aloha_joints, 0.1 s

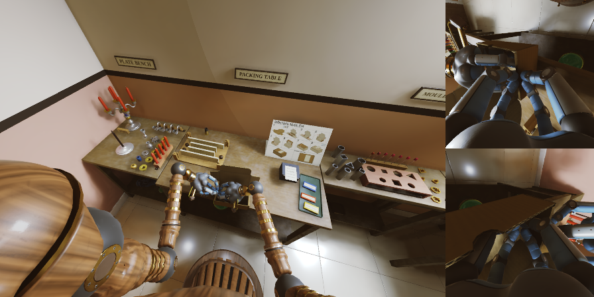R joints -46 1 24 89 42 -73 -34, 521 135 805, 3 71 -71, 64 53 56, 8, tips 0 -13 178, 15 -2 179, 0 15 179, -14 0 179. L joints 0 -3 16 101 46 -103 -51, 514 172 855, 7 -70 -71, -70 47 -53, 11, tips 0 16 177, 16 -2 177, 2 -14 177, -16 4 177. Torso joints 512. Base. Camera 110 20 1754, 64 16 -75, 24 -97 0
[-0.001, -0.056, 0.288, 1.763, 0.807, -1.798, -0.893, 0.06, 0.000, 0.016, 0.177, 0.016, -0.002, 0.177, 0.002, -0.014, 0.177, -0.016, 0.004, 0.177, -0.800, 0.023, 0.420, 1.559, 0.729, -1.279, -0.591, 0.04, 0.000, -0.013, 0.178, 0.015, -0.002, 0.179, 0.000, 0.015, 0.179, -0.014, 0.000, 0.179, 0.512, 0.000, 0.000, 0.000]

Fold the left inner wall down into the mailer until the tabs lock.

[-0.004, -0.062, 0.282, 1.769, 0.815, -1.796, -0.884, 0.00, 0.000, 0.013, 0.177, 0.011, 0.000, 0.176, 0.000, -0.011, 0.175, -0.012, 0.000, 0.175, -0.805, 0.025, 0.414, 1.553, 0.726, -1.268, -0.589, 0.15, 0.000, -0.024, 0.183, 0.029, 0.005, 0.185, 0.005, 0.025, 0.183, -0.015, 0.000, 0.178, 0.512, 0.000, 0.000, 0.000]
